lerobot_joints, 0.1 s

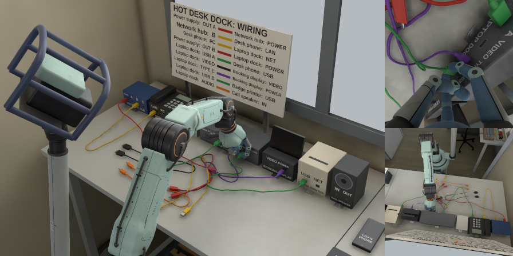R joints -12 22 78 -14 50 18, 631 89 46, 31 -7 -95, 95 2 31, 21, tips 0 29 102, 12 1 146, -15 1 147. Torso joints 41. Base. Camera -501 -759 1179, 59 56 -58, 65 -76 -7
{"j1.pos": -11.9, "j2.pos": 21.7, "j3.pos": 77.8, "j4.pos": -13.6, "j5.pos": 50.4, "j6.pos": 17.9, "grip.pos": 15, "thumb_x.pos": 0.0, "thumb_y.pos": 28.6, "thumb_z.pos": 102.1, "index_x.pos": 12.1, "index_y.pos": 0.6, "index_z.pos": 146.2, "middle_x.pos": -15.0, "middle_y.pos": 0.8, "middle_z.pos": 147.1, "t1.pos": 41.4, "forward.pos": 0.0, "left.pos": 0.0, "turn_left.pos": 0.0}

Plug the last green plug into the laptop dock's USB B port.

{"j1.pos": -11.8, "j2.pos": 21.9, "j3.pos": 77.6, "j4.pos": -13.6, "j5.pos": 50.1, "j6.pos": 17.7, "grip.pos": 4, "thumb_x.pos": 0.0, "thumb_y.pos": 28.8, "thumb_z.pos": 102.7, "index_x.pos": -8.6, "index_y.pos": 2.1, "index_z.pos": 137.1, "middle_x.pos": 6.6, "middle_y.pos": 1.7, "middle_z.pos": 138.7, "t1.pos": 41.3, "forward.pos": 0.0, "left.pos": 0.0, "turn_left.pos": 0.0}
